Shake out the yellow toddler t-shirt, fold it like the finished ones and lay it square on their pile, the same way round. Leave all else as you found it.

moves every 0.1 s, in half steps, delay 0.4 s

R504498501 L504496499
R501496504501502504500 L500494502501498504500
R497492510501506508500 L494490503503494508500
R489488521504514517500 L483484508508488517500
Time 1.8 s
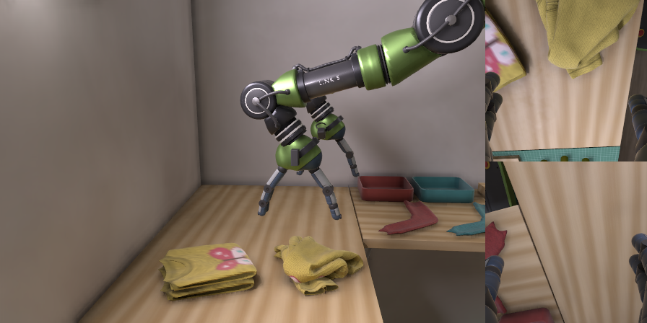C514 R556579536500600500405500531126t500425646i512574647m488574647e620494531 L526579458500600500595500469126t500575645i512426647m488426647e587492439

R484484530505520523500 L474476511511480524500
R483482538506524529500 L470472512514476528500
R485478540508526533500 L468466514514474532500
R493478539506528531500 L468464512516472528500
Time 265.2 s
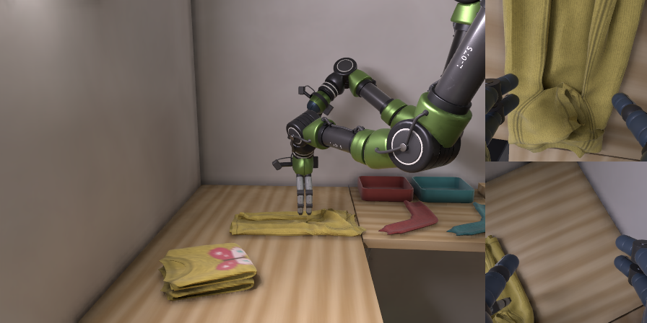C514 R545562600451582529551500586099t500441646i512558647m488558647e630554537 L540603543500600500505500600096t500557646i512444646m488444647e585546452

hold
R505508495504496501500t500501500i500498500m500498500 L501492492502508502500t500498500i500503500m500502500
R510520489508488499500t500509500i500490500m500490500 L504490486501518504500t500489500i500511500m500511500
R517538482512478500500t500511500i500489500m500489500 L505486478501530508500t500488500i500513500m500512500
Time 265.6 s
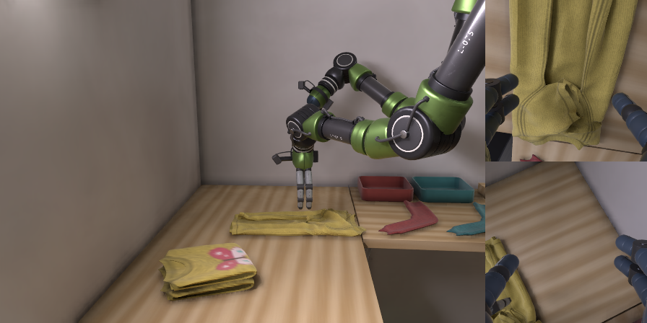C514 R545559600451582529551500586099t500441646i512558647m488558647e630548536 L540600543500600500505500600096t500557646i512444646m488444647e585540452

R519552476514470498500t500510500i500489500m500489500 L508484471502540512500t500488500i500513500m500512500
R524560473516466498500t500510500i500489500m500489500 L508484467502546514500t500488500i500512500m500512500
R524562471518462498500t500511500i500489500m500488500 L510484467504550515500t500488500i500512500m500512500
R524562469518462498500t500511500i500488500m500488500 L512486467504552515500t500488500i500512500m500512500
R525562467518462498500t500511500i500488500m500488500 L514488468502552514500t500488500i500512500m500512500
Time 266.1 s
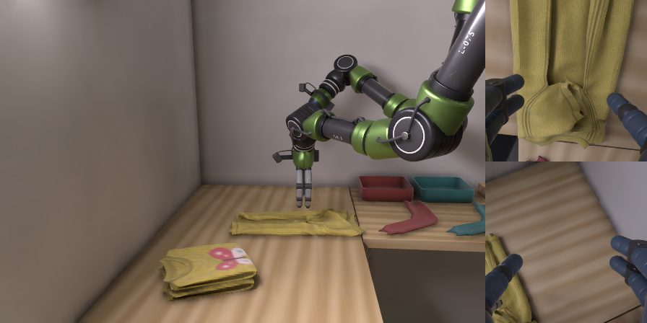C514 R546563598449581529545497589082t500450646i512549647m488549647e633549534 L540599542497600501515500599077t500547646i512454646m488453647e586541450

R527560467518462498500t500512500i500488500m500488500 L516490470502552514500t500488500i500512500m500512500
R527558467518462498500t500513500i500488500m500488500 L516492470502552514500t500497500i500502500m500502500
R527554467518462498500t500504499i500497499m500497499 L518492472502550514500t500487496i500509498m500510498
R527550465518462498500t500514496i500489497m500489497 L520494470502550514500t500498500i500501500m500502500
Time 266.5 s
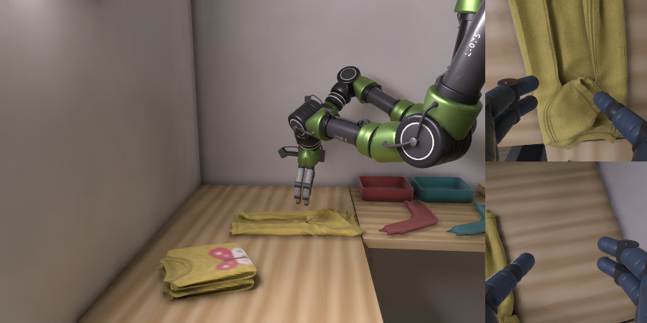C514 R549571595445579526529488595061t500460646i512538647m488538647e635549530 L541597537491599504537500593053t500535646i512466646m488465647e588543447

R529550464519462496500t500504499i500498499m500498499 L524494473504550515500t500487497i500510498m500510498
R529546464519462496500t500514496i500489498m500490498 L526496475504552513500t500502502i500501501m500501501
R527544463519462496500t500499501i500500501m500500501 L527496477502552512500t500494498i500505499m500506499
R527540463518462498500t500505499i500496500m500496500 L527496479502552514500t500505502i500498501m500499501
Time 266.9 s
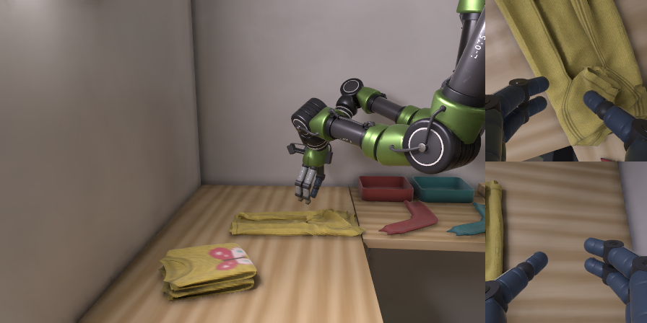C514 R553581590440577522509479597036t500473646i512526647m488526647e639550526 L544596533484598509562503579035t500525645i512475646m488473647e590545443

R527538463518462498500t500494503i500503502m500503502 L527498479502550514500
R529536462518462498500t500496502i500502501m500502501 L529498482502550514500
R529532462519460496500 L530500484502546514500
R529530462519458496500 L532500484502540514500t500501500
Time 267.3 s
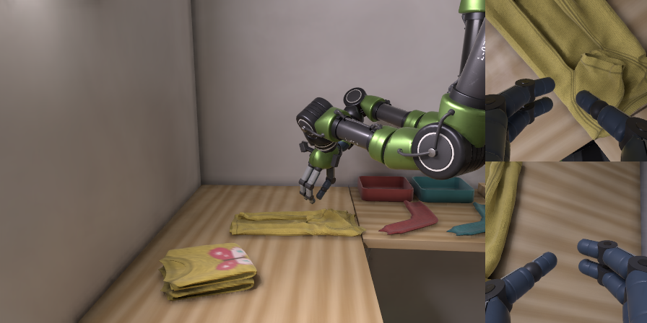C514 R557588584437575517488469594019t500483643i512519645m488519645e641550522 L547595530480597516581507559022t500519645i512480646m488479646e592546439

R529528462521456495500 L534504484502532512500
R530526460521454495500 L536506487502524512500
R530524458521452495500 L540512487502520512500
R530522458521450495500 L542516487502518512500
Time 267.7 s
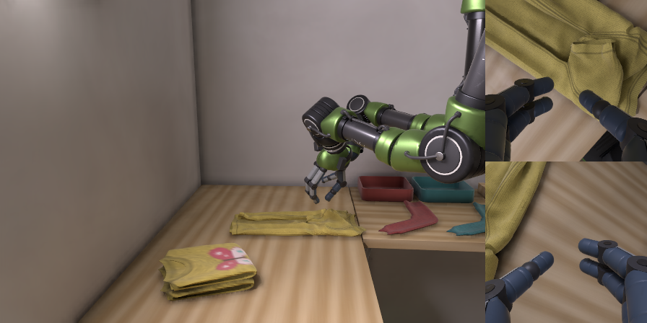C514 R562595579434574511469460586026t500478646i512521646m488521646e644550518 L551595527477595523593514535026t500522646i512479646m488479647e595547436

R530522456521450495500 L546520488503518510500
R532522456521452493500 L546522488503518510500
R530518454521452493500 L550526490505518511500
R532516454521452493500 L551528493504516513500
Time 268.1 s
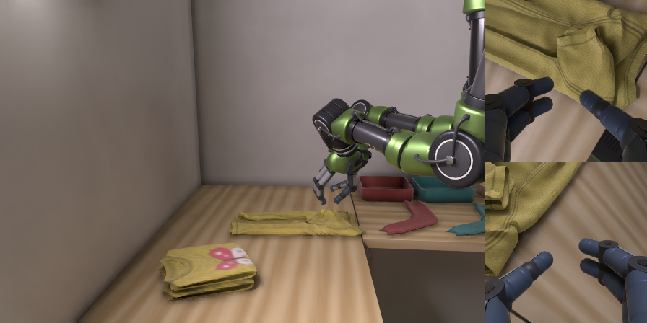C514 R566599573434575503449452571027t500478646i512521647m488521646e647550515 L557596525474593527596520521027t500523646i512479646m488479647e598548432

R533514452519450492500 L553532493504516513500
R532512454519452494500 L553532493502516512500
R528510457517458494500 L547530494503514510500
R523506467515468496500 L539522495501512508500
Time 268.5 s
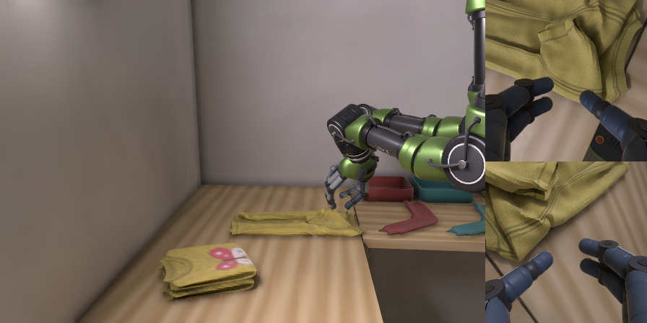C514 R571603566437577495431447549027t500478646i512521647m488521646e650549512 L564599524472591531596526511027t500523646i512479646m488479647e602549428

R515504478508478497500 L525514497501508504500
hold
L506502499
hold
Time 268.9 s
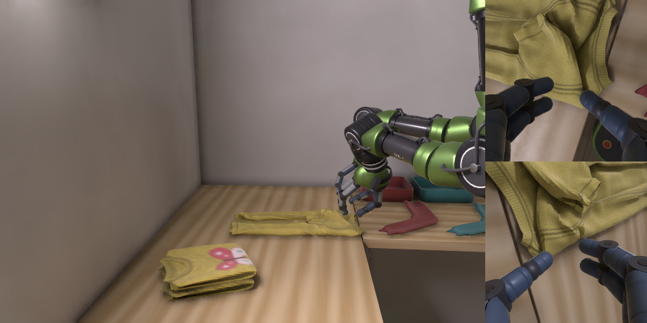C514 R576605559442580487420446524027t500478646i512521647m488521646e655548509 L572604523468588535595532504027t500523646i512479646m488479647e605550423

hold
hold
hold
R500504498500500498500t500499500 L500506498t500501500i500498500m500498500
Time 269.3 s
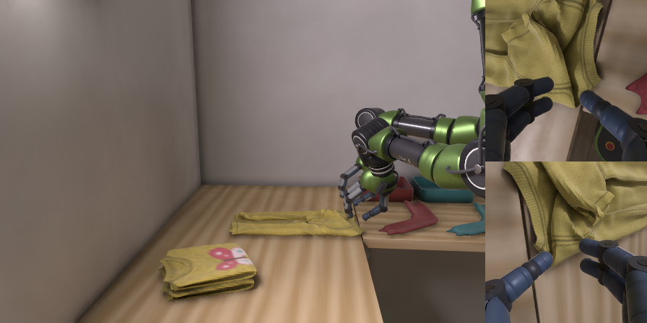C514 R577606556444581485417446514027t500478646i512521647m488521646e657548508 L574606523468587537594534501027t500523646i512479646m488479647e606550421

R500512498501500494500 L500512498
R498522498499500490500 L502524498500500498500
R498530498498500486500 L502532500501500496500t500501500
R498536498496502483500 L502538498
R498538498496502481500 L502538500501500496500
R500534498498500484500 L502534498501500496500
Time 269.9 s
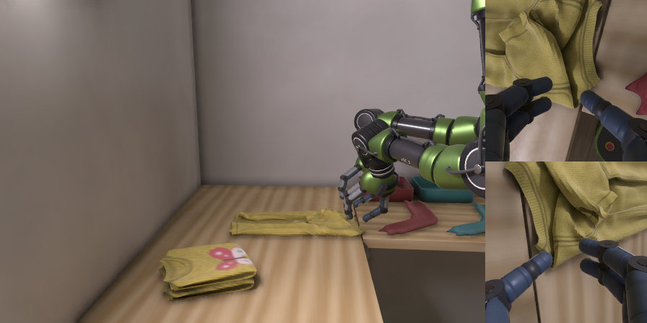C514 R577607556446583485416447514027t500477646i512521647m488521646e656548508 L575607523468587537594534501029t500523646i512478646m488478647e606550421

R500526498498500488500 L502526498
R501516496499500492500 L502516498
hold
hold
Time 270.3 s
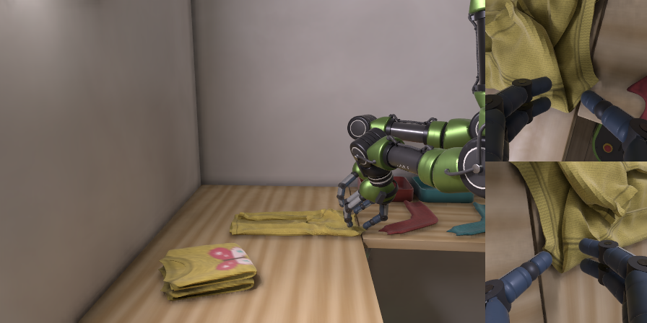C514 R577613556454587483411456515028t500477646i512521647m488521646e653549512 L575614523470588537595532501030t500524646i512477646m488477647e605550422

hold
hold
R500502500500500502500t500504500i500495500m500495500 L500502498499500504500t500496500i500504500m500505500
R500502498501500506500 L500502498499500510500
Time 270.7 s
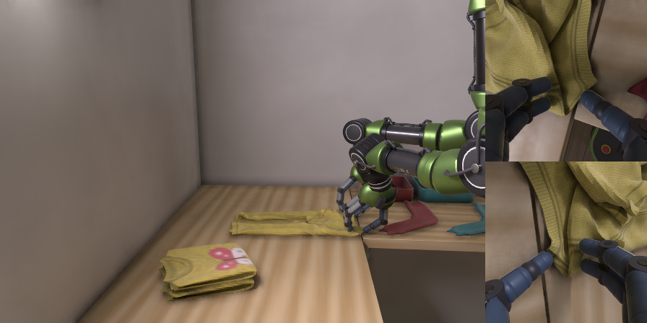C514 R577615555457589483410460515027t500478645i512521647m488521646e652549513 L575616523471588537595531501029t500523645i512477646m488477647e605550423

R500502498501500508500t500504500 L500502498500500514500t500496500i500504500m500505500
R500502498501500508500t500504500i500495500m500495500 L502502500500500516500t500496500i500504500m500505500
R500502498501500508500t500504500i500495500m500495500 L502502498500500516500t500496500i500504500m500505500
R500502498501500508500t500504500i500495500m500495500 L502502500500500516500i500504500m500505500
R500502498501500508500t500504500i500495500m500495500 L502502500500500516500t500497501i500504500m500505500
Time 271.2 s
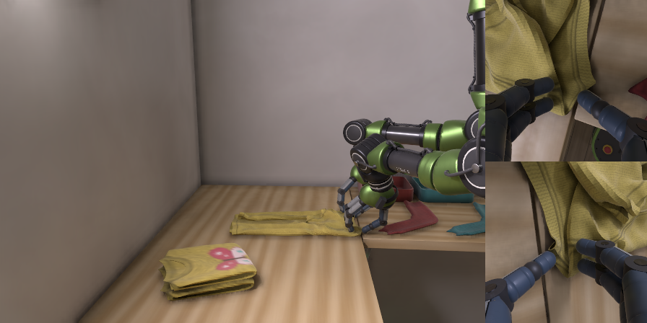C514 R577616555456588483410458515019t500481645i512518647m488518647e652549513 L575616523469588537594533501022t500520645i512480646m488481647e605550422

R500502498503500508500t500504500i500495500m500495500 L502500500500500516500t500497501i500504500m500505500
R502502498t500504500i500495500m500495500 L502502500502500514500t500496500i500504500m500505500
R502502498503500506500t500504500i500495500m500495500 L500502500502500514500t500501500i500505500m500505500
R500502498t500504500i500495500m500495500 Lt500501500m500505500
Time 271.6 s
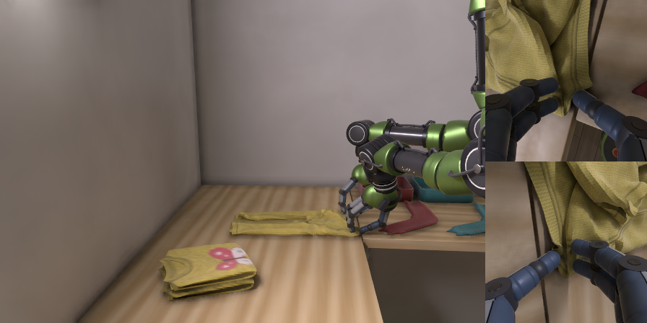C514 R577616555452586483412455515010t500486645i512513647m488513647e653549512 L575616523461585537591541500013t500515645i512484646m488486647e606550421

Rt500504500i500495500m500494500 L498502500i500505500m500506500
R500500498500500502500t500504501i500494500m500494500 L498502500499500504500i500505500m500506500
R500500500t500505500i500494499m500494499 Li500505500m500506499
Rt500506500i500495499m500495499 Li500505500m500505499
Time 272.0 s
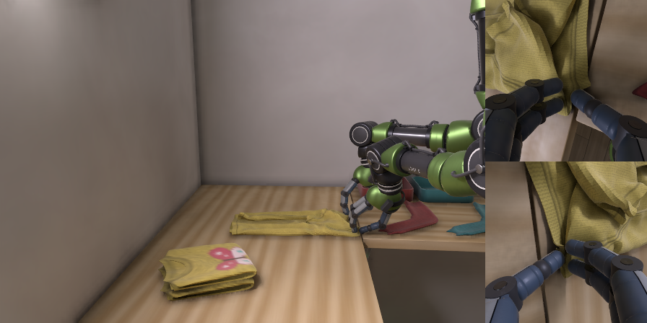C514 R577616555449585485414451514000t500491645i512507647m488507647e655549510 L575616524455581537587549501007t500514645i512490646m488492647e607550420

Rt500507497i500494497m500494497 Li500505500
Rt500518490i500485492m500485492 Li500505500
Rt500526483i500477487m500477487 Lt500494498i500504498m500505498
Rt500526483i500477487m500477487
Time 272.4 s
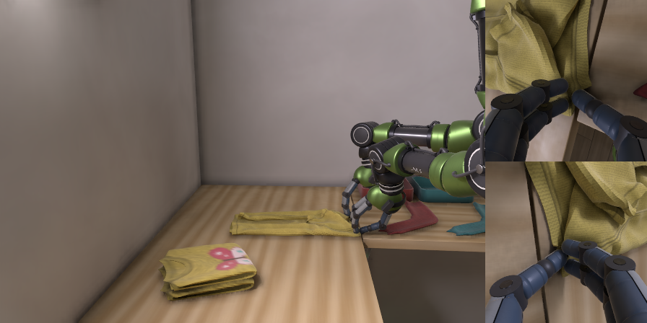C514 R577617555448584484414450514000t500493647i512504648m488504648e655549510 L575616524454580537587550500002t500515645i512494647m488497647e607550420

hold
R500500498t500525483i500478487m500478487 Lt500494498
R500498498t500526483i500478487m500477487 L496500499500500498500
R500494498 L496496499501500496500
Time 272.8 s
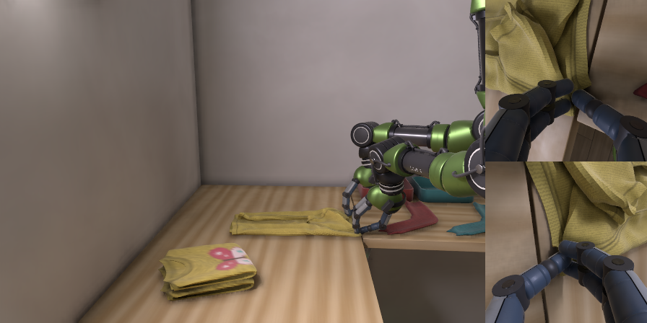C514 R577617555448584484415450514000t500497644i512501646m488501646e655549510 L575616524453580537587550500000t500514645i512499646m488499646e607550420

R500488498 L496488499501500494500
R500482498 L496480499501498490500
R500478498m500481488 L498478500500500488500m500504498
L500482498t500496499i500501500
Lt500496498i500502499m500504498
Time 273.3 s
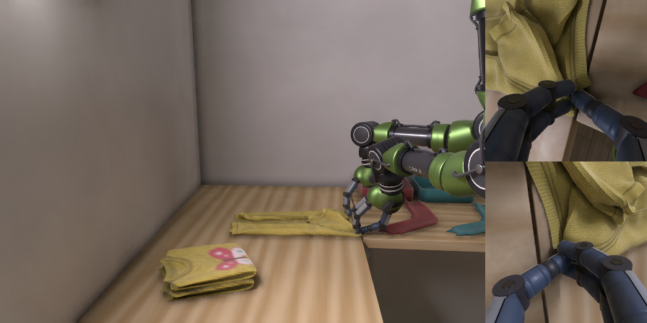C514 R577616555448584484415450514000t500498644i512499646m488498645e655549510 L575616524455581537587549500000t500514645i512500645m488500646e607550420

L502496498500500498500t500495498i500503499m500505498
Lt500494498i500504499m500506498
Li500504498m500506497
Lt500493497i500505498m500507497
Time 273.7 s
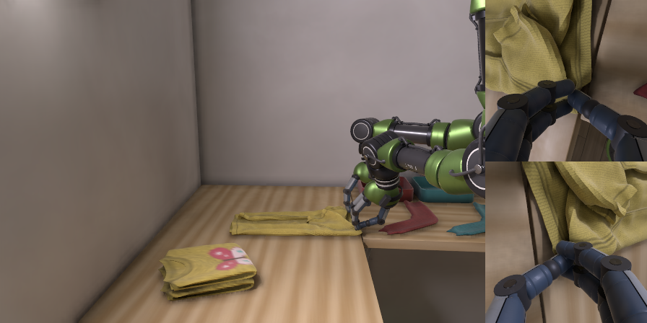C514 R577613555448584484414450514000t500500643i512499645m488496645e655548510 L575613524459583537590544500000t500510644i512500645m488501646e606550421

Lt500492496i500506497m500507496
Lt500491496m500508496
Lt500491496i500506497
L500500500t500490496i500507497m500509496
hold
Lt500491496
L502500498
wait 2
R500490498t500521486i500482489m500485490 L500490498501500496500t500492496i500505497m500506496
R500482498t500506495i500497496m500499497 L500480498501500490500t500501499i500494500m500494499
R500478498t500485501i500515500m500518501 L500476498500500488500t500511501i500483501m500485500
R500480498t500479502i500517501m500524502 L500480498499500490500t500516502i500478502m500481501
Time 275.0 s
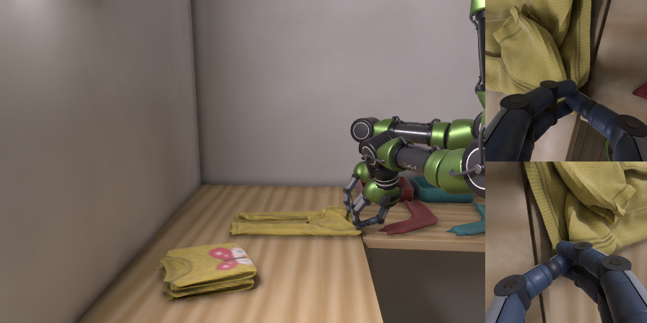C514 R577613555448584484415450514000t500500643i512499645m488496645e655548510 L575613524459583537590544501000t500508644i512502645m488503646e606550421

Rt500476503i500519501 L500486500i500480502m500479502
Rt500484503i500516502m500516502
R502496498t500494501 L500496500
Ri500505501
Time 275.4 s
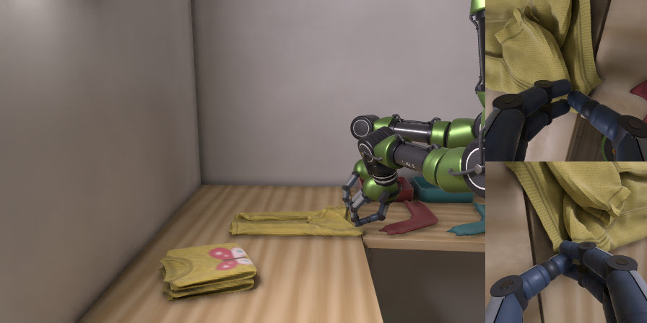C514 R577611555448584484414450514000t500496642i512504644m488502644e655548510 L575611524463585537592539501002t500513644i512493645m488495645e606550421

hold
hold
hold
L502500498
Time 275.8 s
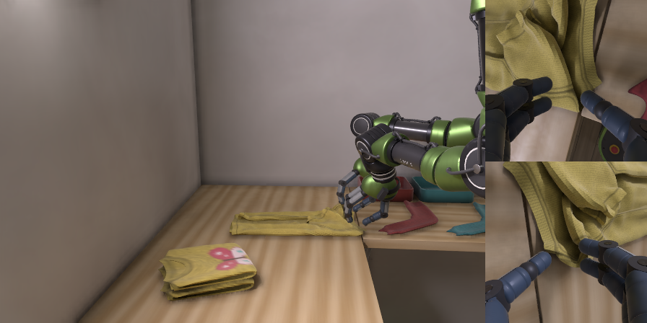C514 R577610555448584484415450514029t500476646i512522647m488522647e655548510 L575610524465586537593538500029t500524645i512477647m488478647e606550422

Re498490502 Le500490500
R500500498e498482502 Le500480500
Re497472504 Le500470502
Re496464503 L500502498e499462504
R502500500e496458503 Le497456506
Re495452505 Le497450506
Re493448505 Le497446508
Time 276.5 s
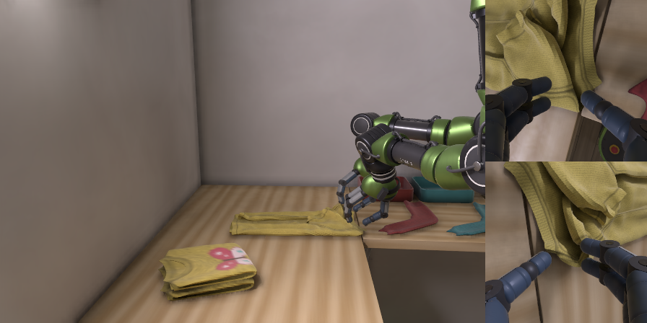C514 R577610555448584484414450514030t500476646i512523647m488523647e655547510 L575610524465586537593538500030t500524645i512477647m488477647e606549422

Re493446507 Le497444510
Re491446509 L502498498e496442512
Re491446509 Le496444512
Re491450509 Le496446514
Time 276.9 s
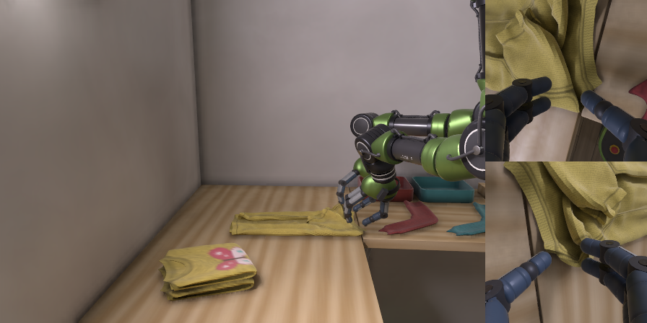C514 R577610555448584484415450514030t500476646i512523647m488523647e655541510 L575610524465586537593538500030t500524645i512477647m488477647e605543422

Re491454509 Le496450514
Re491460507 Le496458512
Re493468507 Le497464510
R500496498
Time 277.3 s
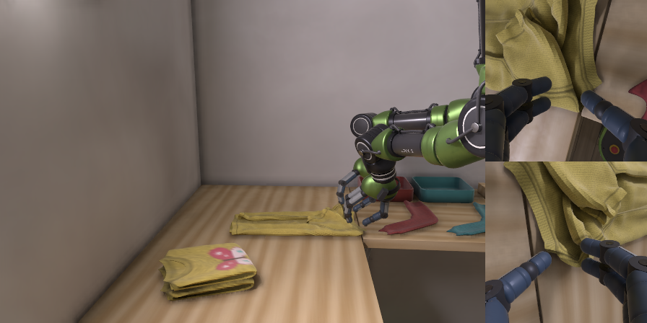C514 R577610555448584484415450514030t500476646i512523647m488523647e653533511 L575610524465586537593538500030t500524645i512477647m488477647e605534424

R500496498 L502496498
hold
hold
hold
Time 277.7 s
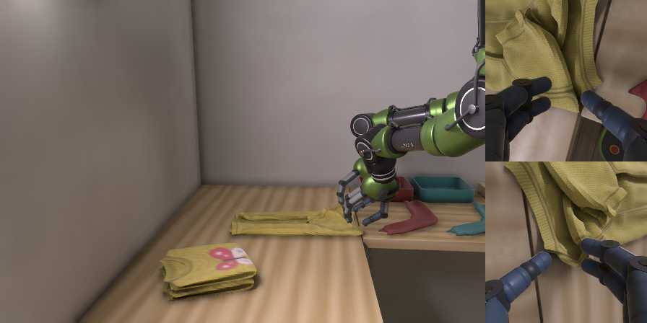C514 R577610555448584484415450514030t500476646i512523647m488523647e652526513 L575610524465586537593538500030t500524645i512477647m488477647e604526426

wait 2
R500496500499500496500 L500500498501500496500
R496492499499500490500 L501500496501500492500
R492488503498500484500 L501498496500500488500
R490484503497500479500 L501498496500500486500
R492488503496500483500 L500498498500500488500
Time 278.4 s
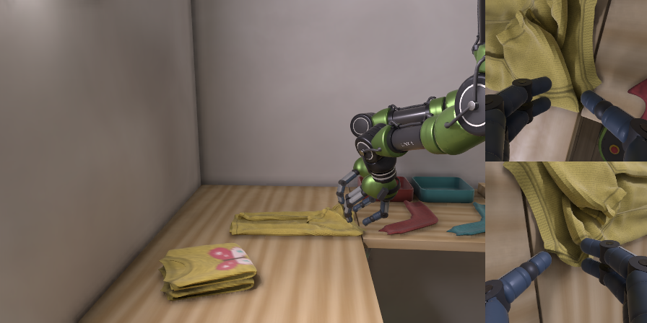C514 R577610555448584484414450514030t500476646i512523647m488523647e652525513 L575610524465586537593538500030t500524645i512477647m488477647e604525426

hold
hold
R500496498
hold
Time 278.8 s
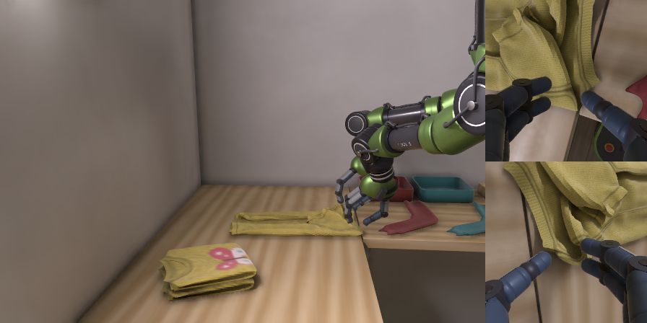C514 R576609556454587484411456515030t500476646i512523647m488523647e649525515 L575610524469588537594533500030t500524645i512477647m488477647e604525427

hold
R496494501499500492500t500496500i500504500m500504500 L500498498501500494500
R492488503498500482500t500493500i500507500m500507500 L500498498502500486500
R487484504497500475500 L500498498500500482500
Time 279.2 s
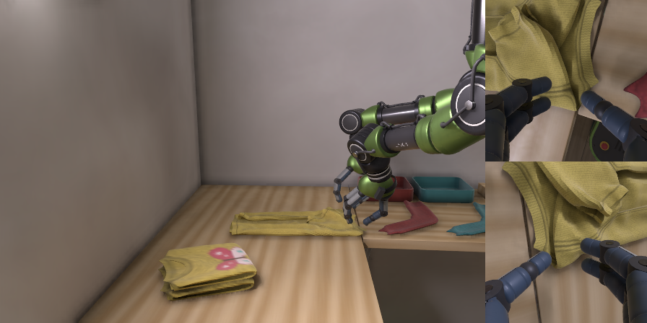C514 R575608556458589482409461515030t500476646i512523647m488523647e647526517 L575610524472589537596530500030t500524645i512477647m488477647e603525428

R485482504496500473500 L501500496501500480500
R487484504495500477500 L501500496500500482500
R489486505496500481500 L503498496500500486500
R496490501498500488500
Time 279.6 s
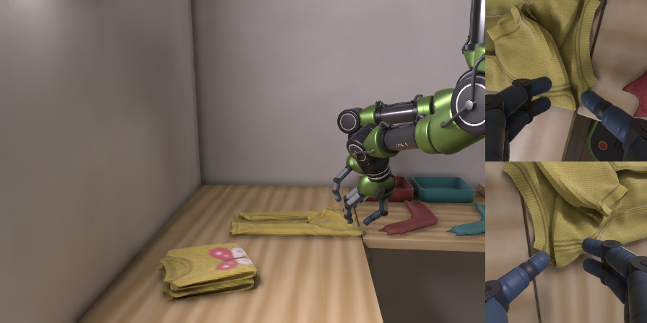C514 R575607556461590482408464516035t500473646i512526647m488526647e646526519 L575610523475589537596527500030t500524645i512477647m488477647e603525428

hold
R500496498
hold
hold
